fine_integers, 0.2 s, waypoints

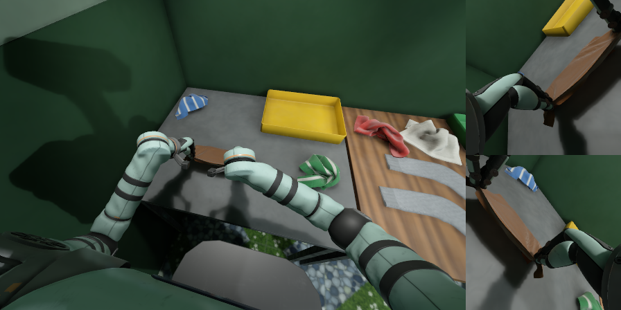R 439 97 867, 7 1 -100, 98 17 7, 0, tips 12 37 104, 18 41 105, 2 41 105. L 439 275 867, 7 -1 -100, -100 7 -7, 0, tips 13 -34 106, 19 -43 106, 4 -36 105. Base. Head 14 49. Camera 120 21 1382, 56 16 -81, 25 -97 -2
43853,9728,86735,19866,23717,811,0,1163,3746,10410,1823,4084,10512,233,4135,10510,43850,27533,86683,-21109,22656,-837,0,1322,-3381,10596,1856,-4303,10582,358,-3643,10463,0,0,0,2497,8484

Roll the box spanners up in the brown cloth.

43208,9731,85519,19862,23739,780,0,1803,6949,8413,1453,1753,9201,476,2962,9825,43231,27540,85492,-21116,22669,-827,0,1781,-7433,8326,1433,-1754,9166,478,-2666,9790,-1,26,2,2478,8480
